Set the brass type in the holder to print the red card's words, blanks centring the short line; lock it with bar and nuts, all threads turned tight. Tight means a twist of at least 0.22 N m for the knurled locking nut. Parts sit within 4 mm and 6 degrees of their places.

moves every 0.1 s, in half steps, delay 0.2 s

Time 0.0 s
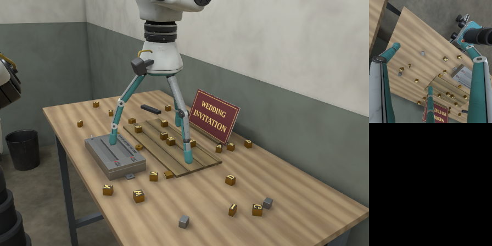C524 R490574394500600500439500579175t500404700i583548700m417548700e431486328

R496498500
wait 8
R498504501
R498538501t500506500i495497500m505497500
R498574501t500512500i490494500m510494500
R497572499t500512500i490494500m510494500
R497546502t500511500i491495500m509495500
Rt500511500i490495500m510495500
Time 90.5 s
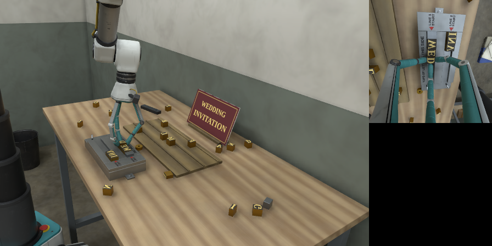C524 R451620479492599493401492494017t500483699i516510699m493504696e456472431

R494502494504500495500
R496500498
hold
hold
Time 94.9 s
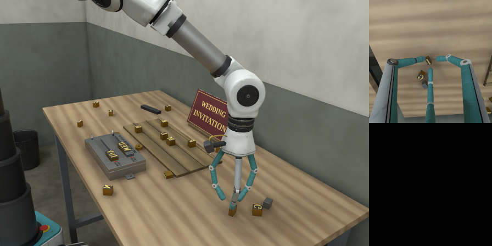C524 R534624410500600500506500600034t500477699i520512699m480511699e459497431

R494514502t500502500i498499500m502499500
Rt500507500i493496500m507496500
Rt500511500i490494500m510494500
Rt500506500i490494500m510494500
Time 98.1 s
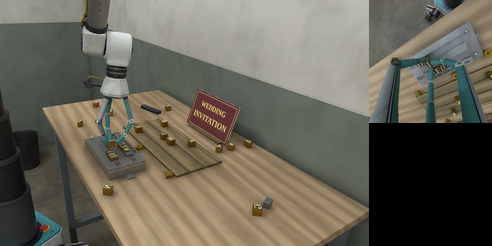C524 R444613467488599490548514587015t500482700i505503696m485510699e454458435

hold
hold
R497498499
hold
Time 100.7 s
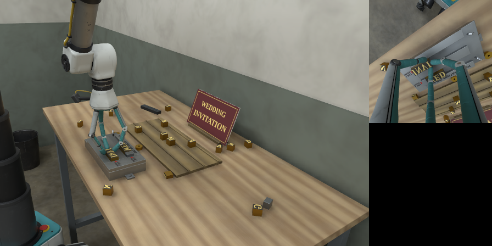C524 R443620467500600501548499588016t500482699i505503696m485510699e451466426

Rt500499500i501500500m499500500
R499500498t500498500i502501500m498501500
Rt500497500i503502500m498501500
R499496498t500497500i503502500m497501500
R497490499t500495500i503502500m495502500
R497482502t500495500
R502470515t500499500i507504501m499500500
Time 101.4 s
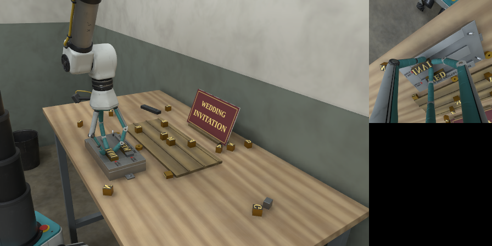C524 R443620467501600501548499587022t500478699i508505696m482512699e451466426

R511464533i509505502m500499500
R529464564500498500500i508504502
R546472591500496500500i505503502
R567482616498494501500
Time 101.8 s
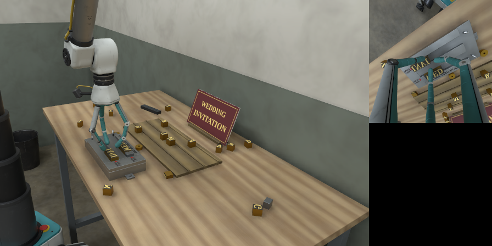C524 R444616469500600501548499587031t500476699i516510698m480512699e451463427

R580490634498492501500i502501501
R588494643500492500500
R589494647500492500500
R587494648502494499500
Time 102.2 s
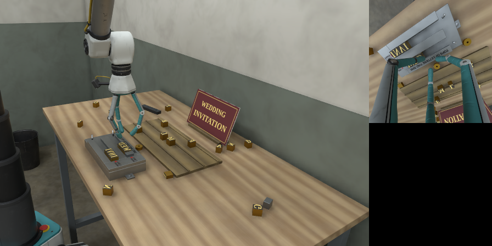C524 R455614487500600500545500589034t500476699i520512699m480512699e455465433

R585494652502494499500
R580496653502494499500e502738511
R574496654500492500500e494750546
R563496659499492498500
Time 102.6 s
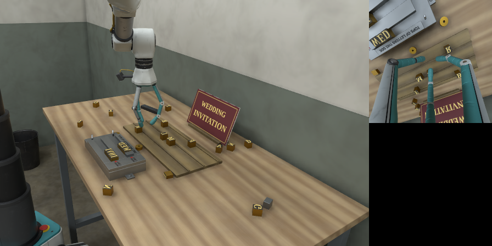C524 R469614511500600500542500591034t500476699i520512699m480512699e460487433

R553496665499492498500
R537496671499492498500
R524496672499492498500
R508496673501492497500
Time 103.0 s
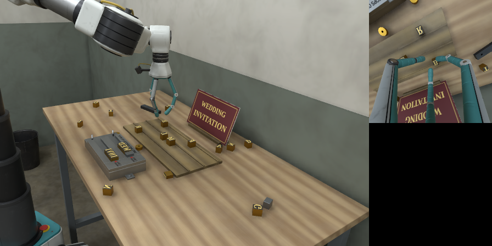C524 R481614536499600500538500592034t500476699i520512699m480512699e459525444

R494498674501492497500
R489498673501492497500
R489502666
R498516646501494497500
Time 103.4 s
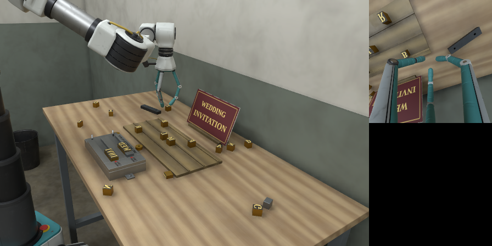C524 R483614564499600500534500594034t500476699i520512699m480512699e458542472

R504530618501494497500
R507544581
R507546548
R501534521
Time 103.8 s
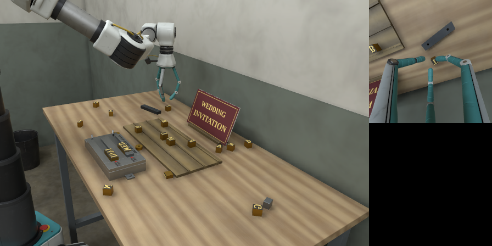C524 R483617587499600499531501595034t500476699i520512699m480512699e454546497

R500518507
hold
hold
hold
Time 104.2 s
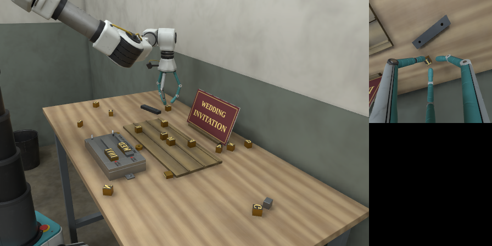C524 R484623591500600500530500595034t500476699i520512699m480512699e451547505

hold
R496506498500498500500
R496516498
R496524498
R497524499500498500500
R497520499
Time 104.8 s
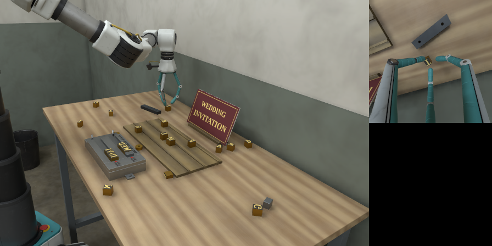C524 R484624591500600500529500596034t500476699i520512699m480512699e451547505

R497512499t500502500i498499500m502499500
R497506499t500508500i493496500m507496500
Rt500511500i490494500m510494500
Rt500511500i490494500m510494500
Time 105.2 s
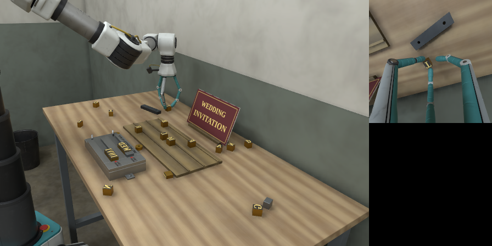C524 R484628591500600500529500596033t500477699i520512699m480512699e450548505

Rt500502499i499499499m503496498
Rt500505497i497498497m508492495
R496496500m508491495
R498474501t500510497i493496498m511490496
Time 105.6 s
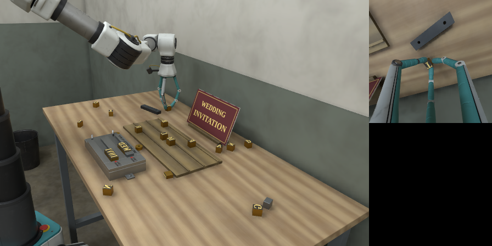C524 R484628591500600500529500596019t500483701i510506699m485511701e450549505

R499446498i495497499m509490497
R501412487500502500500
R500396467498504501500e533468462
R503406420498506504500m508488496
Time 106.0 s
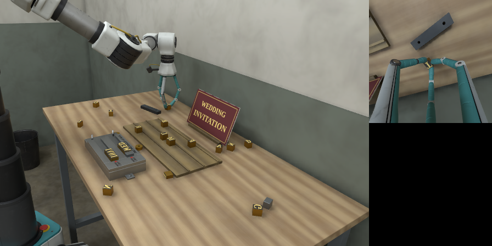C524 R484626591500600500529500596016t500482699i506504697m486511699e450548505

R503434375496508505500
R504464339496508505500
R500482325496508505500
R489492322496508505500
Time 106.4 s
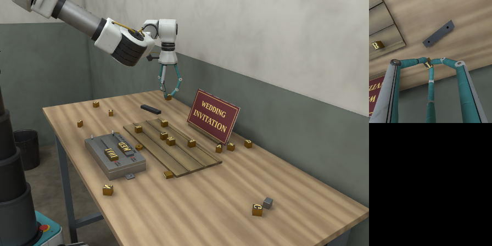C524 R484612581499600499531501595016t500483699i506504697m486511700e456544494

R474496325496508505500i498499499m508487496
R456496326494508506500
R444494330494508506500
R432494333494508506500e504364346
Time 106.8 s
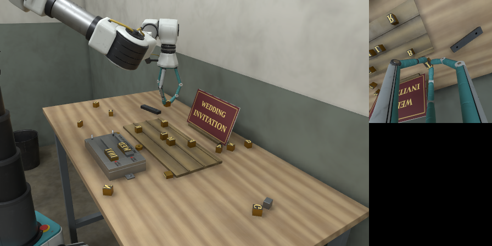C524 R484610553497600498536503593016t500482699i506504697m485511700e459539467

R423496338494508506500
R414496342494508506500i499500500
R405496347494508506500
R400496350494508506500
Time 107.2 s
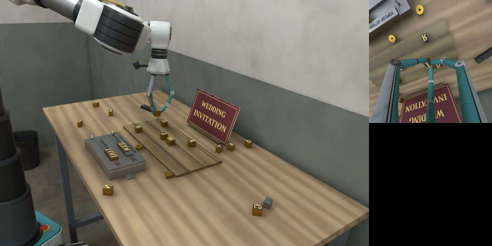C524 R475610526494600496540506592016t500482699i506504697m485510700e459521441

R397496352494508506500e490266506
R397496352495508508500e479310518
R401496355497508507500e470354512
R411500364496508505500
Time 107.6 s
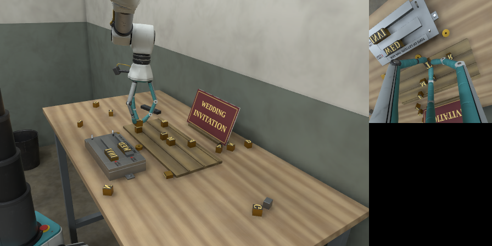C524 R460610502492599493543510590016t500482699i506504697m485510700e460482434

R424506380496508505500
R444516408
R461524435
R478520462
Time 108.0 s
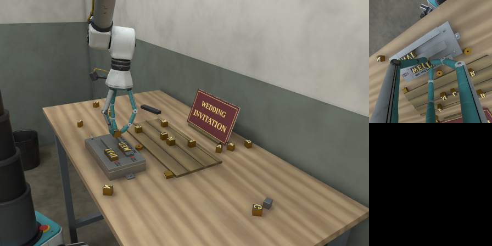C524 R444611478489599491547513587016t500482699i506504697m485510700e455461435

hold
R494502494498500501500
hold
Rt500509498i500498500
